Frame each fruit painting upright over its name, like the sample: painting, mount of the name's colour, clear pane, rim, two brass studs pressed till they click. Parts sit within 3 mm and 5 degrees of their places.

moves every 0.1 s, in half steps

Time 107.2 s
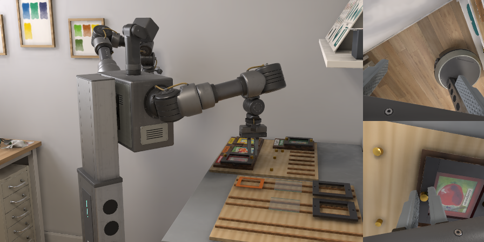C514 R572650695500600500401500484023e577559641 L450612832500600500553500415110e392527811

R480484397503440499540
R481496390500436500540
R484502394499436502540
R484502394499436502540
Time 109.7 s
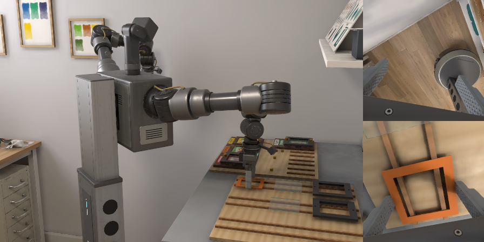C514 R563661642500600500472500404099e572568588 L450612831500600500552500415110e393527811

hold
hold
R501476503500500500496
R500450513
R502442544
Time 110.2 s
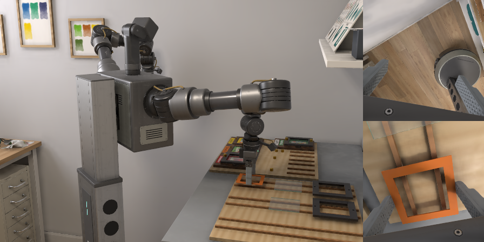C514 R563656643500600501472501404099e571564588 L450611831500600500552500415110e393527811

R505448575e519450576
R508468601e524458608
R508488613e524474617
R507500615e519490619
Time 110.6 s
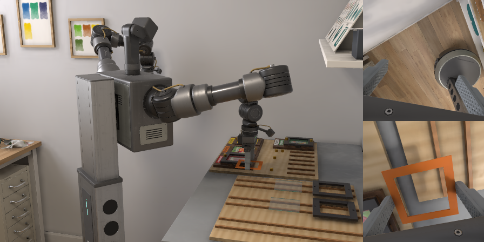C514 R564649660500600500472500404099e576556608 L450612831500600500552500415110e393527811

R508500613e512496615
R506500612e506496609
R507500615
R506500614
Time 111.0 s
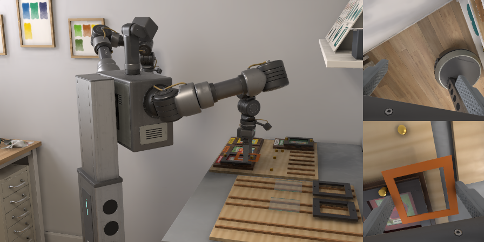C514 R566649687500600500472500404099e578555633 L450611831500600500552500415110e393527812

R507500615
R508500613
R507498610
R506498612e465502601
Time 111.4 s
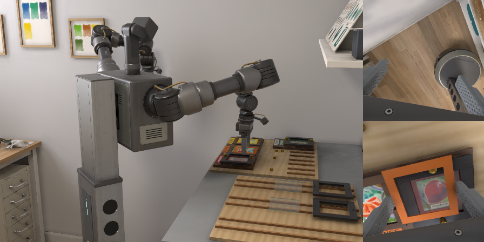C514 R567649709500600500472500404099e574557655 L450612831500600500552500415110e393527812

R507500615e457504604
R508500613
R507504606
R506518578
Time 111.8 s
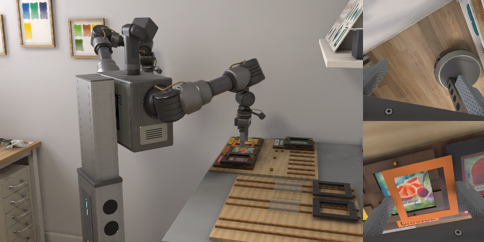C514 R568649733500600500472500404099e563559678 L450612831500600500552500415110e393527811

R505530546
R505524521
hold
R501500498
